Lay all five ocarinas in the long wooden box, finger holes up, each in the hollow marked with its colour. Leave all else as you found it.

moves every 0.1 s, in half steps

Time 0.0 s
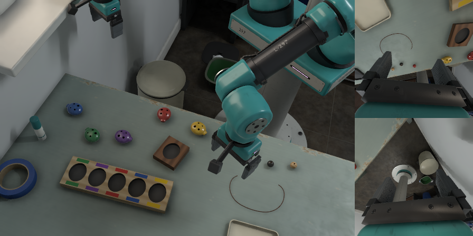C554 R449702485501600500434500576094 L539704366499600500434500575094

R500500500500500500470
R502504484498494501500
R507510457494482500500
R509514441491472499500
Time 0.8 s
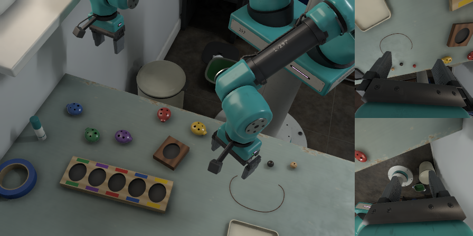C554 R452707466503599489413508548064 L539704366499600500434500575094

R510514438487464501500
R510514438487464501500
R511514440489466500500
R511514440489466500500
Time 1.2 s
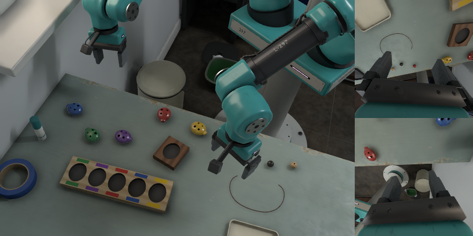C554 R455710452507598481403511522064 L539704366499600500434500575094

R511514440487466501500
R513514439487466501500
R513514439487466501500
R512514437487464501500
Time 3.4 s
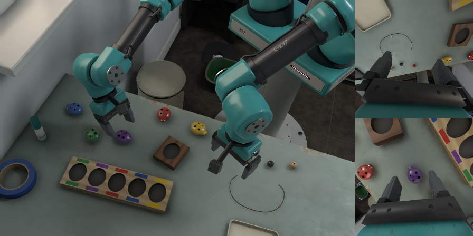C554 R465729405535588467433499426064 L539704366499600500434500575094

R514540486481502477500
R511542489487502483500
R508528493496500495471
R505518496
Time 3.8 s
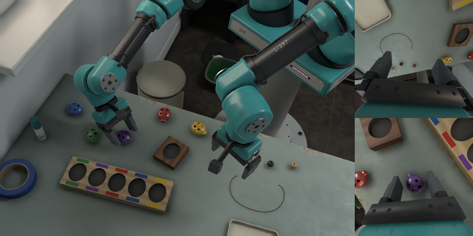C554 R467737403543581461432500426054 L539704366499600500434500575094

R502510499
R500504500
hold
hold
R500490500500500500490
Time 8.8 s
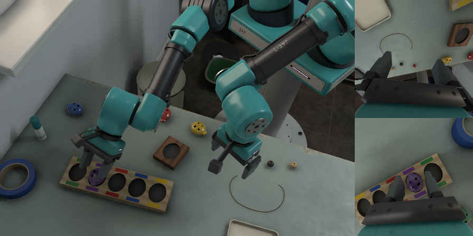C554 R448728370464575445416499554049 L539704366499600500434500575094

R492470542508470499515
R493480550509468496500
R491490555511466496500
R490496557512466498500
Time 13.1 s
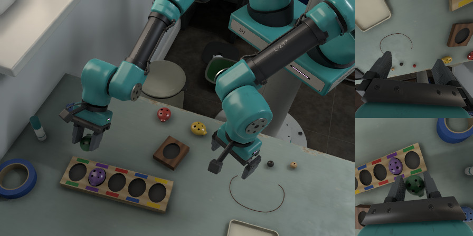C554 R441725386473580447411501546044 L539704366499600500434500575094

R499508464502536499500
R498514473503530501500
R499516481501522502500
R500510489500512500500
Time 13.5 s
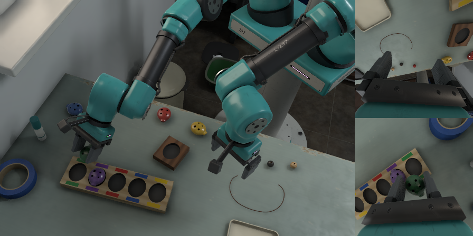C554 R441727380462581455424500565044 L539704366499600500434500575094

hold
hold
hold
hold
R489500487494500507500
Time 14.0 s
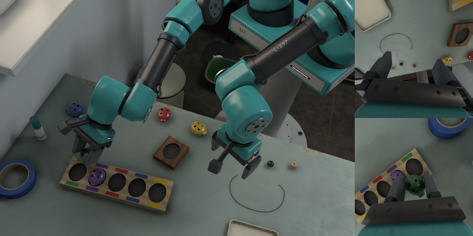C554 R441727379462581456425500566044 L539704366499600500434500575094

R477502473485500512500
R473508470484500515500
R474508471484502515500
R478516476482502515500
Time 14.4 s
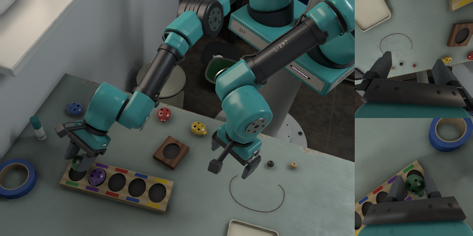C554 R436729374454572448425500566044 L539704366499600500434500575094

R485524482484500515500
R494526490490498508500
R500526496
R498514501498500501500
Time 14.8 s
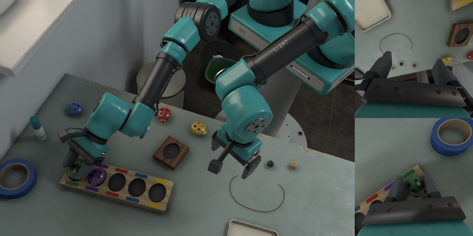C554 R434734371450565443425500566044 L539704366499600500434500575094

hold
R500500500
hold
R502500499500500500510
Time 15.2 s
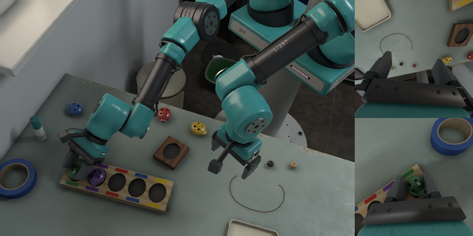C554 R434735371449564443425500566044 L539704366499600500434500575094

R500500500500500500505
R500496500
R500480500
R499462503500502500500
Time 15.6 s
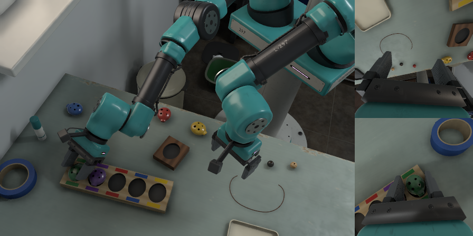C554 R434733371449564443425500566049 L539704366499600500434500575094

R496458517500516496500
R493466531501528491515
R490474540501534491500
R488484547501534491500
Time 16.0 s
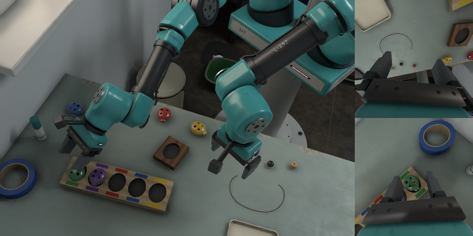C554 R432725377443567453438503579060 L539704366499600500434500575094

R487492550501534491500
R488496552500534489500
R490498551500534489500
R490500553501536491500
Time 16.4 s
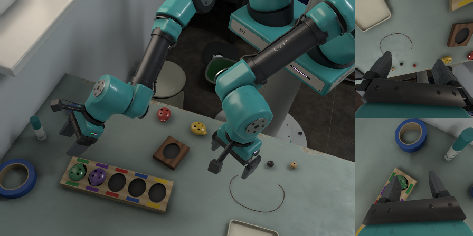C554 R430724388438572469461507592064 L539704366499600500434500575094

R490502551501536491500
R490502551500534489500
R490504553502534489500
R490500553503534490500
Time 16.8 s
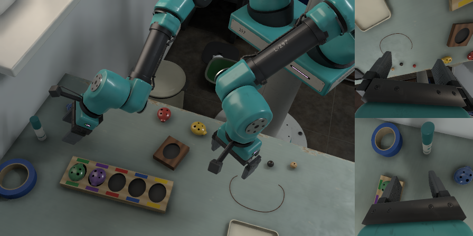C554 R427724400437577486488508599064 L539704366499600500434500575094

R490500551501534491500
R490502553501536491500
R492502550500534489500
R493502550500534489500
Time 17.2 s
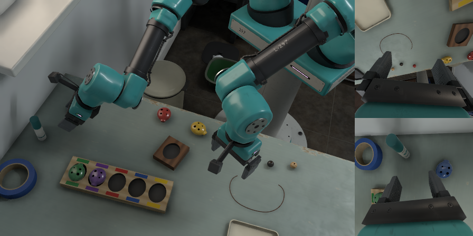C554 R425724411442581502515508599064 L539704366499600500434500575094

R494502552503534490500
R493504550503534490500
R492504550501536491500
R492508550501536491500
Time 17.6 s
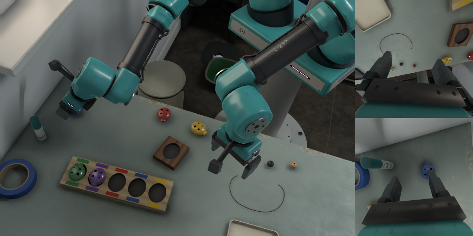C554 R424725423450585518541505591064 L539704366499600500434500575094

R493512550500534489500
R496518545500532489500
R497520531502528493500
R498522518502520495500
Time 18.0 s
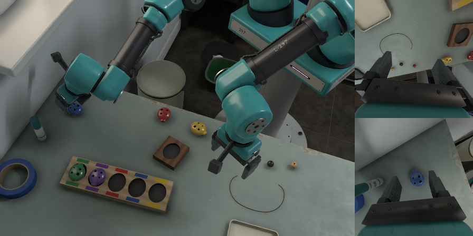C554 R423729432462588529562501579064 L539704366499600500434500575094

R499514509501510497500
hold
hold
R500500500500500500500
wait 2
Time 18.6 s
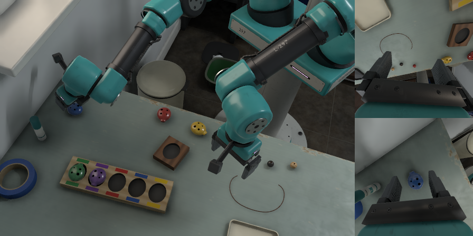C554 R422730433464588531565500576064 L539704366499600500434500575094

R499520498
R499538498
R498540501
R498526501500500500471
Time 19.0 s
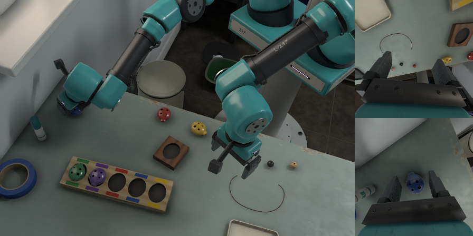C554 R422737433464588531565500576064 L539704366499600500434500575094

R500516500
R500510500
hold
R500502500
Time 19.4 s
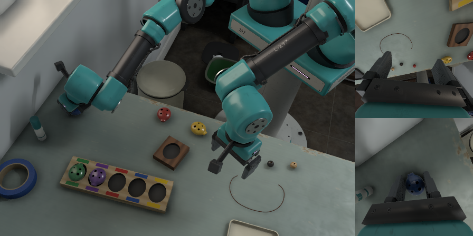C554 R422739433464588531565500576043 L539704366499600500434500575094

hold
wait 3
R500480500
R503460497500498500500
R509446486498484501500
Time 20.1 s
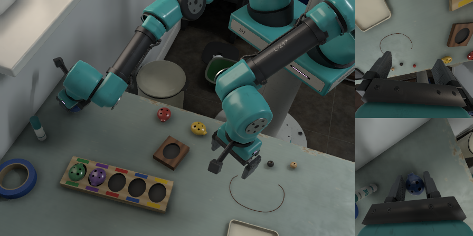C554 R423733432464588530564500577043 L539705366499600500434500575094

R517448472500470500500
R525456460501464502500
R533476453499464503500
R537484447499462503500
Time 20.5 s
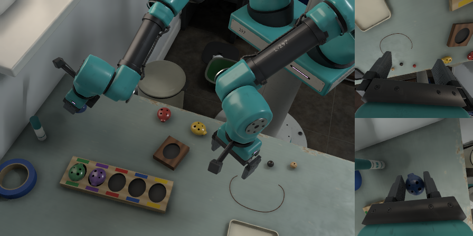C554 R429725423456588519540501592043 L539704366499600500434500575094

R539492444500462500500
R540496444500464500500
R541500446499464503500
R541500446499462503500
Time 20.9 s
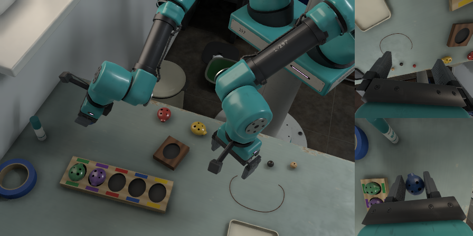C554 R438725411451587505513501599043 L539704366499600500434500575094

R540500444500462500500
R539500444500464500500
R540500444499462503500
R541498446499462503500
